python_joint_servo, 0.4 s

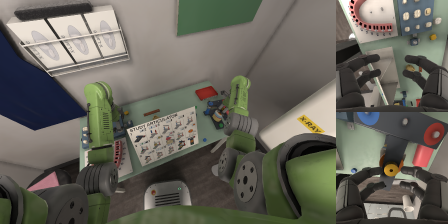R joints 29 25 43 22 34 -112 74, 543 -470 947, -6 -3 -100, 39 -92 0, 34, tips 18 -25 131, 18 25 130, -18 24 130, -18 -24 130. L joints 3 -28 91 51 117 151 -64, 463 218 1066, 0 0 -100, 100 4 0, 49, tips 18 32 130, 18 -32 131, -18 -32 130, -18 32 131. Torso joints 833. Base. Head -7 56. Camera 105 -10 1668, 56 -7 -83, -12 -99 0
right.servo_j([0.508, 0.434, 0.755, 0.377, 0.586, -1.958, 1.300])
right.gripper.move(0.034)
right.move_thumb(0.018, -0.025, 0.131)
right.move_index(0.018, 0.025, 0.130)
right.move_middle(-0.018, 0.024, 0.130)
right.move_ring(-0.018, -0.024, 0.130)
left.servo_j([0.056, -0.484, 1.583, 0.894, 2.040, 2.642, -1.114])
left.gripper.move(0.049)
left.move_thumb(0.018, 0.032, 0.130)
left.move_index(0.018, -0.032, 0.131)
left.move_middle(-0.018, -0.032, 0.130)
left.move_ring(-0.018, 0.032, 0.131)
torso.move(0.833)
base.move(0.000, 0.000, 0.000)
head.move(-0.120, 0.972)

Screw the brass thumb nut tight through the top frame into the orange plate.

right.servo_j([0.509, 0.455, 0.651, 0.498, 0.563, -1.933, 0.366])
right.move_middle(-0.018, 0.024, 0.131)
left.move_ring(-0.018, 0.032, 0.130)
